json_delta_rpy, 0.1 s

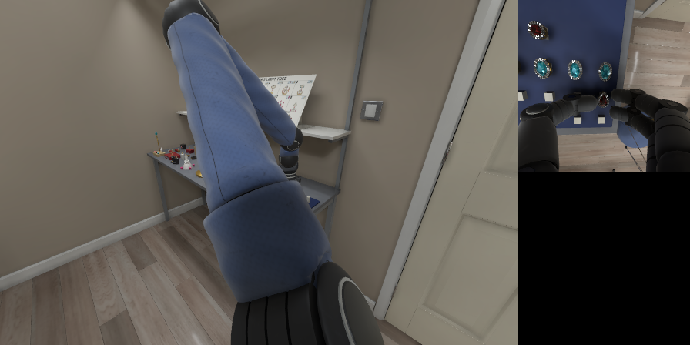R 174 -832 772, -9 4 -100, -89 44 10, 19, tips 0 -22 159, 15 20 161, -15 20 161. Base. Head -72 22. Camera 81 -96 1284, 28 -88 -39, -95 -31 0

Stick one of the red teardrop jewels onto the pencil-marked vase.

{"arm": {"grip": 0.07, "index": {"index_x": 0.0, "index_y": -2.5, "index_z": 0.0}, "middle": {"middle_x": 0.0, "middle_y": -2.5, "middle_z": 0.1}}}
